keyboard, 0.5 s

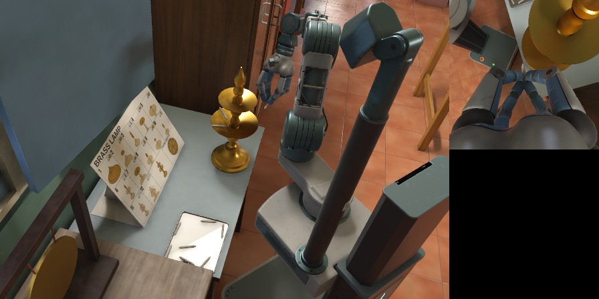R 227 943 1178, -20 90 -39, -26 33 91, 8, tips 0 -17 158, 17 0 157, 0 10 155, -11 0 154. Base. Camera 1217, 5 72 69, 100 -7 0

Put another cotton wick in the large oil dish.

> a61 f42 w21 k2 e5 j2 x8
